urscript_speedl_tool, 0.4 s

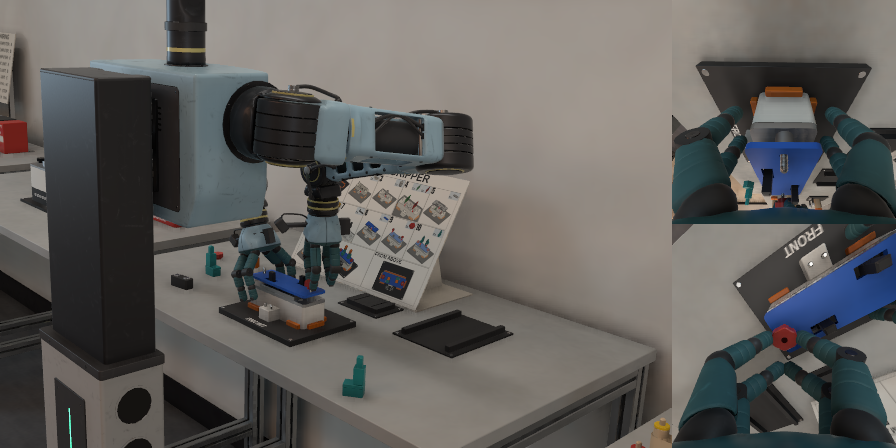R -11 500 1524, 1 100 0, -21 0 98, 20, tips 18 -17 131, 19 19 131, -19 6 127, -19 -6 127. L -120 554 1619, 23 94 -25, 73 0 68, 85, tips 18 51 131, 19 -51 131, -19 -51 131, -19 51 131. Base. Camera 1422, 1 25 97, 100 -4 0

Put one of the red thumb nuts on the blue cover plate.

speedl(in_tool([0.000, 0.001, 0.002, 0.00, 0.00, 0.00]), a=5) # right
rq_move(245) # right
set_thumb([0.000, 0.000, 0.000]) # right
set_index([0.000, 0.000, 0.000]) # right
set_middle([0.000, 0.000, 0.000]) # right
set_ring([0.000, 0.000, 0.000]) # right
speedl(in_tool([0.000, 0.000, 0.000, 0.00, 0.00, 0.00]), a=5) # left
rq_move(59) # left
set_thumb([0.000, 0.000, 0.000]) # left
set_index([0.000, 0.000, 0.000]) # left
set_middle([0.000, 0.000, 0.000]) # left
set_ring([0.000, 0.000, 0.000]) # left
set_base([0.000, 0.000, 0.000])
